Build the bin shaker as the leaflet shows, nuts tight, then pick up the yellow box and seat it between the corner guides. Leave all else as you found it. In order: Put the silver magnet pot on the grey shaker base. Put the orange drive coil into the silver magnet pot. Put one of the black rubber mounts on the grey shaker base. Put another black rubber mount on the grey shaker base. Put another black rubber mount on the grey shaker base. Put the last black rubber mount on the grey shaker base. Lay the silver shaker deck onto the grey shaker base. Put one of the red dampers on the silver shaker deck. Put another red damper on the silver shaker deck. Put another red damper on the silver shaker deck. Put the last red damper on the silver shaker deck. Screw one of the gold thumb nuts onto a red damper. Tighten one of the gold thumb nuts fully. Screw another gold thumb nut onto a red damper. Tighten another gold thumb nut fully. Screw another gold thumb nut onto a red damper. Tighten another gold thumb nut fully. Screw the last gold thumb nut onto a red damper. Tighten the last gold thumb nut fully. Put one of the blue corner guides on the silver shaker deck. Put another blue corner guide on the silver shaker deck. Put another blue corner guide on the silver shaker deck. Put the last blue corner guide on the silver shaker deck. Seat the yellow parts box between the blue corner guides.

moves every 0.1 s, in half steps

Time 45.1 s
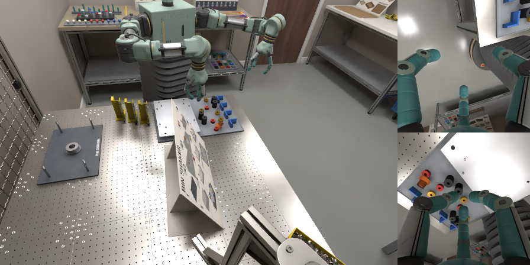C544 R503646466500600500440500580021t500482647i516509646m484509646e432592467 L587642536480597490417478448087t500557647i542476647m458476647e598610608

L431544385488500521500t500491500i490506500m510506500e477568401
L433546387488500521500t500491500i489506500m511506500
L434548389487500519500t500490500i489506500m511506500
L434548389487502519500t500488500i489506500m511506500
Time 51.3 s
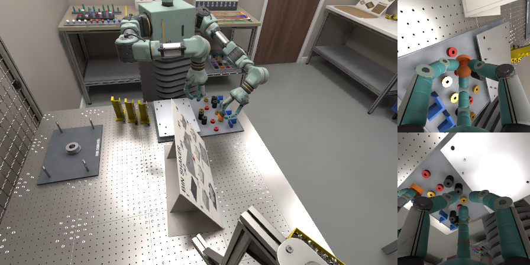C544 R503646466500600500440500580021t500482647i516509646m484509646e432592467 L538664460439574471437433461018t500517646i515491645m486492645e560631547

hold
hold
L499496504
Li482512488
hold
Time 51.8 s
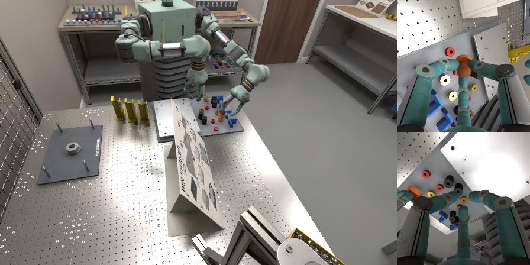C544 R503646466500600500440500580021t500482647i516509646m484509646e432592467 L538662460439574471437433461018t500517646i515491645m486492645e561629546

R501490504501498496500t500491500i507504501m493505501 L500484508494500503500
R507476507502496489500t500488500i510506501m490506501 L505464517489500506500
R514454511504490479500m492505500 L514432530480500514500
R523434516506486470500 L521404543472500522500
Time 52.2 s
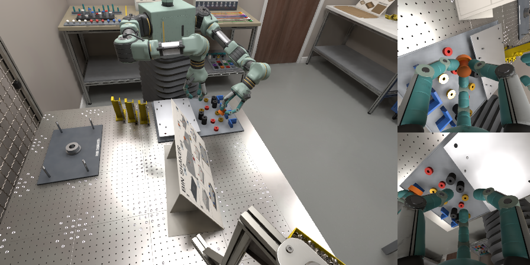C544 R504643467505600501438502579040t500471647i524514647m476514647e431592467 L538657462437570467439429464018t500517646i515492645m486492645e564631550

R528422517507482462500 L524384552465500527500
R532418518508480458500 L527378556461502530500
R532418516508480458500 L527378556459502530500e528528548
R532420516510480457500 L527384556459502532500
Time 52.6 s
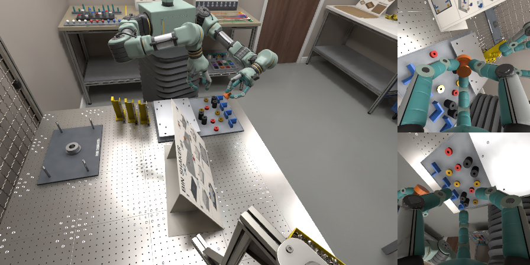C544 R510630469527596507432514572044t500470647i526515647m474515647e426592466 L543638469427551454452414481018t500517646i515492645m486492645e571635560

R532424516510480457500 L527390556461502532500
R532426516510480455500 L527394556461502532500
R532428518510480455500 L527398556461502530500
R532432518510480455500 L525404556459502530500
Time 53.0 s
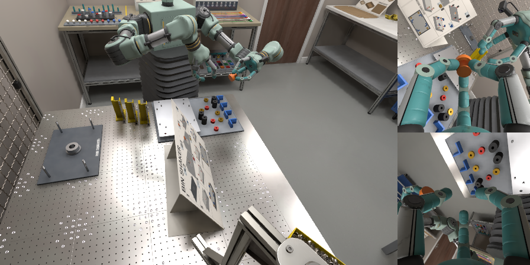C544 R516618472548586516429528565044t500470647i526515647m474515647e423595465 L548619478420526447469405501018t500517646i515492645m486492645e574641566

R534434518510480455500 L525408554459502530500e488532511
R534438516510480457500 L527414554459502532500e483532505
R534440516510480457500 L524418552459502532500
R534442516510480457500 L524424552461502530500
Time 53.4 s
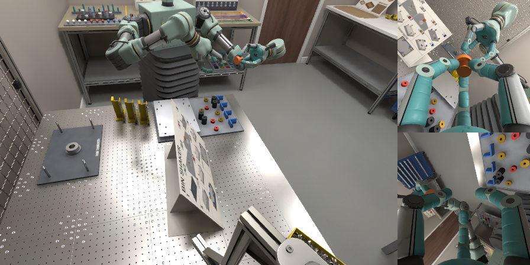C544 R523607475565571527430542558044t500470647i526515647m474515647e423600465 L552604487417498444486404524018t500517646i515492645m486492645e572646568

R534446518510480455500 L521434547465502527500
R534448518508480456500 L517448537472502522500
R534450518510482455500 L511466526481500516500i481511488m516510490
R534452516510482457500 L505482515489500508500
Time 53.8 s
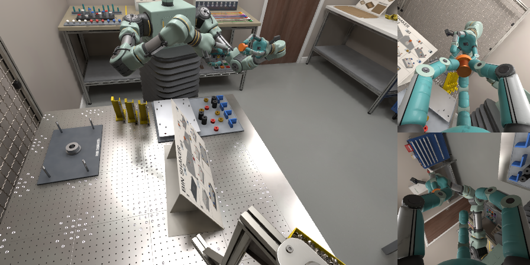C544 R529598478577551538436556553044t500470647i526515647m474515647e426607466 L556594493418478447499408540018t500517646i515492645m486492645e569650569

R534456516510480457500
R534460516508480458500 L498496502
R529466515507484462500
R525474512506488468500
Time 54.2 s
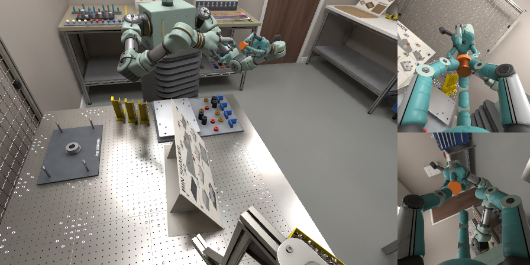C544 R535591480582530549445568549044t500470647i526515647m474515647e432614467 L556594494419475447501409542018t500517646i515492645m486492645e569650569

R516480507506492478500
hold
R501494504
hold
